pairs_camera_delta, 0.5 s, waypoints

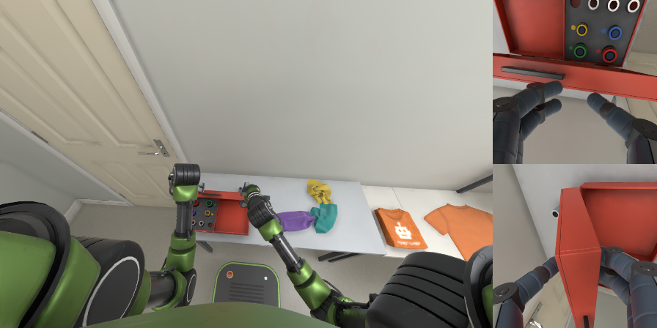R -14 153 801, -31 20 93, -6 97 -23, 28, tips 0 -23 146, 12 22 147, -12 22 146. L -232 116 745, 14 37 92, -99 0 15, 28, tips 0 23 146, 12 -22 147, -12 -22 147. Base. Camera 941, 0 -59 -81

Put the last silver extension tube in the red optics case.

R: position x=-2 y=+36 z=-8 rotation rx=+11.2 ry=+0.7 rz=-0.4 grip=-1 thumb thumb_x=+0 thumb_y=+1 thumb_z=+0 index index_x=+0 index_y=+0 index_z=+0 middle middle_x=+0 middle_y=+0 middle_z=+0 | L: position x=+61 y=-43 z=+40 rotation rx=+1.2 ry=+2.1 rz=-0.9 grip=+1 thumb thumb_x=+0 thumb_y=+1 thumb_z=+0 index index_x=+0 index_y=+0 index_z=+0 middle middle_x=+0 middle_y=+0 middle_z=+0 | base forward=+0 left=+0 turn_left=+0.0
